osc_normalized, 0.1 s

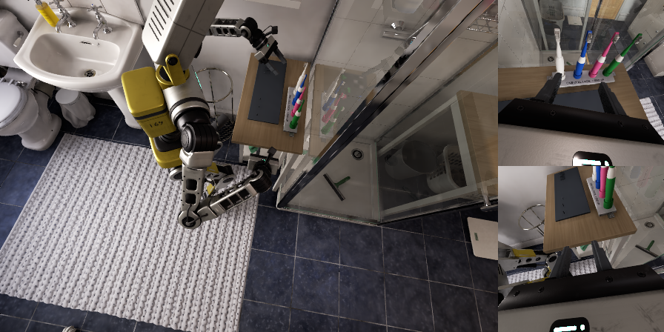R 288 -247 136, 44 69 -58, 84 -54 0, 39. L 505 100 198, 53 -62 -58, -76 -65 -1, 70. Base. Camera 42 -573 973, 18 32 -93, 93 -37 5

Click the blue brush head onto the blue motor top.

[0.000, 0.000, 0.000, 0.000, 0.000, 0.000, 0.29, 0.000, 0.000, 0.000, 0.000, 0.000, 0.000, -0.26, 0.000, 0.000, 0.000]
